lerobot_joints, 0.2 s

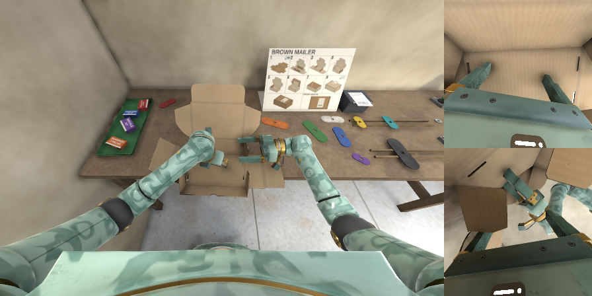R joints 25 18 -15 80 131 -93 139, 470 -75 102, 2 99 -12, -95 5 30, 110. L joints 34 11 -49 99 55 -113 71, 464 42 17, 30 -10 -95, -31 -95 0, 109. Torso joints 321. Base. Head 0 54. Camera 143 0 567, 58 0 -81, 0 -100 0
{"right_j1.pos": 24.7, "right_j2.pos": 17.5, "right_j3.pos": -15.5, "right_j4.pos": 79.7, "right_j5.pos": 131.4, "right_j6.pos": -93.3, "right_j7.pos": 139.2, "right_grip.pos": 100, "left_j1.pos": 34.2, "left_j2.pos": 11.1, "left_j3.pos": -49.2, "left_j4.pos": 99.4, "left_j5.pos": 54.8, "left_j6.pos": -113.1, "left_j7.pos": 70.8, "left_grip.pos": 99, "t1.pos": 321.4, "forward.pos": 0.0, "left.pos": 0.0, "turn_left.pos": 0.0, "pan.pos": 0.0, "tilt.pos": 54.5}

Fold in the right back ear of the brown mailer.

{"right_j1.pos": 17.3, "right_j2.pos": 17.9, "right_j3.pos": -13.2, "right_j4.pos": 88.0, "right_j5.pos": 129.8, "right_j6.pos": -93.0, "right_j7.pos": 138.3, "right_grip.pos": 100, "left_j1.pos": 33.9, "left_j2.pos": 11.2, "left_j3.pos": -49.7, "left_j4.pos": 97.9, "left_j5.pos": 54.0, "left_j6.pos": -110.9, "left_j7.pos": 69.7, "left_grip.pos": 100, "t1.pos": 320.6, "forward.pos": 0.0, "left.pos": 0.0, "turn_left.pos": 0.0, "pan.pos": 0.1, "tilt.pos": 54.5}
